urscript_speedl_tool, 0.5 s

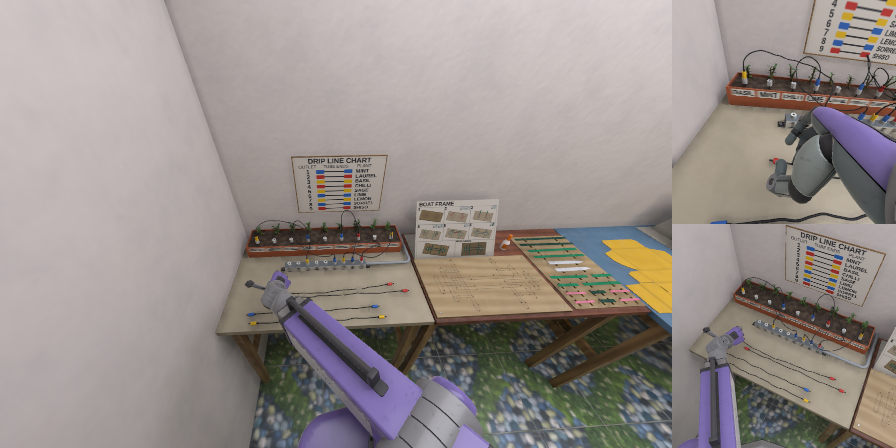R -265 783 532, -48 86 17, 30 -2 95, 10, tips 18 28 104, 18 68 105, 6 37 87, -8 31 78, -18 33 70. Base. Camera 893, 0 64 76, 100 0 0

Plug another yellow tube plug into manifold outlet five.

speedl(in_tool([-0.018, -0.172, 0.114, 0.28, -0.16, -0.50]), a=5)
rq_move(228)
set_thumb([0.000, 0.000, 0.000])
set_index([0.000, 0.000, 0.000])
set_middle([0.000, 0.000, 0.000])
set_ring([0.000, 0.000, 0.000])
set_little([0.000, 0.000, 0.000])
set_base([0.000, 0.000, 0.000])
